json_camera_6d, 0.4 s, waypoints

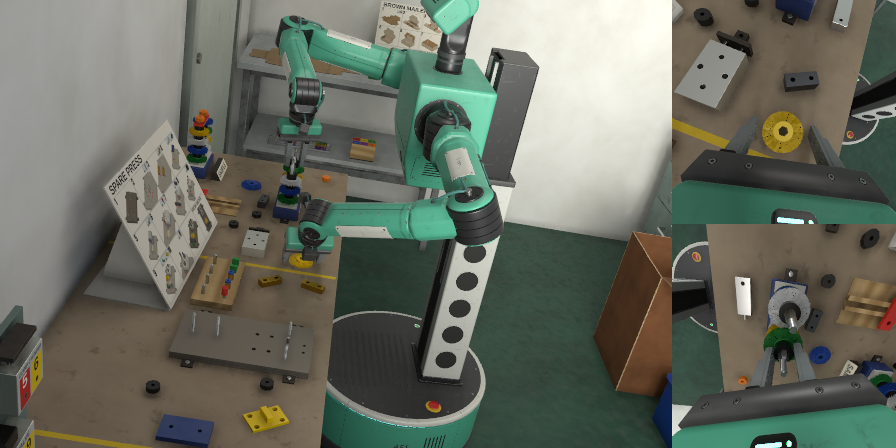R -115 -172 2121, -17 83 53, -95 1 -32, 28. L -84 82 1906, -21 45 87, 98 6 21, 73. Base. Camera 1771, 15 -88 -46
{"right": {"position": [-0.115, -0.172, 2.121], "rotation": [0.267, 0.559, -0.785, -0.948, 0.005, -0.318], "gripper": 0.028}, "left": {"position": [-0.084, 0.082, 1.906], "rotation": [-0.047, -0.893, 0.448, 0.976, 0.055, 0.213], "gripper": 0.073}, "base": [0.000, 0.000, 0.000]}

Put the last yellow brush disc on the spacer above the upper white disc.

{"right": {"position": [-0.115, -0.173, 2.122], "rotation": [0.267, 0.557, -0.786, -0.948, 0.006, -0.318], "gripper": 0.042}, "left": {"position": [-0.084, 0.081, 1.905], "rotation": [-0.046, -0.893, 0.448, 0.975, 0.057, 0.214], "gripper": 0.047}, "base": [0.000, 0.000, 0.000]}
